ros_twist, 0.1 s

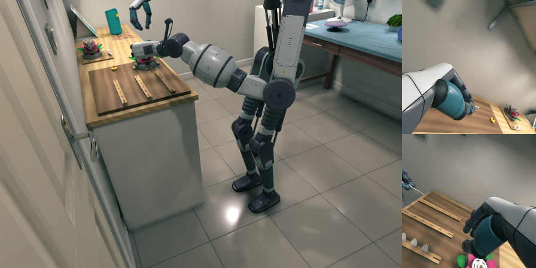R 452 -472 1080, 0 17 -98, 100 0 0, 16, tips 21 40 153, 33 76 155, 9 76 155. L 559 -186 1041, 1 -95 -31, -100 -2 2, 0, tips 22 -48 153, 25 -65 155, 9 -56 79. Base. Camera 791 1078 1398, -31 -77 -56, -91 41 -7

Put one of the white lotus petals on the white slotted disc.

right_twist: {linear: {x: 0.000, y: 0.000, z: 0.000}, angular: {x: 0.00, y: 0.00, z: 0.00}}
right_gripper: {position: 0.016}
right_thumb: {thumb_x: 0.000, thumb_y: 0.000, thumb_z: 0.000}
right_index: {index_x: 0.000, index_y: 0.000, index_z: 0.000}
right_middle: {middle_x: 0.000, middle_y: 0.000, middle_z: 0.000}
left_twist: {linear: {x: 0.006, y: -0.001, z: -0.007}, angular: {x: -0.26, y: -0.01, z: -0.18}}
left_gripper: {position: 0.000}
left_thumb: {thumb_x: 0.000, thumb_y: 0.000, thumb_z: 0.000}
left_index: {index_x: 0.000, index_y: 0.000, index_z: 0.000}
left_middle: {middle_x: 0.000, middle_y: 0.000, middle_z: 0.000}
cmd_vel: {linear: {x: 0.000, y: 0.000}, angular: {z: 0.00}}
